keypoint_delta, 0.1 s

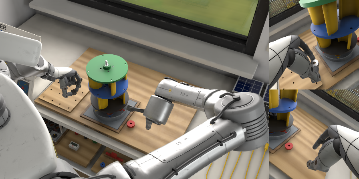R 55 946 759, -17 98 6, 33 0 95, 23, tips 14 24 134, 16 78 136, 7 46 80, -11 43 71. L -252 956 915, 20 97 -16, -61 0 -79, 8, tips 17 -33 122, 19 -68 124, 7 -48 69, -11 -47 61. Camera 1086, 0 72 70, 100 0 0

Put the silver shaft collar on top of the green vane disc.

R500500500502500505499500496t500499500i500500500m500500500r500500500 L511453537498500500492500483t500491497i501509496m500499499r499500499
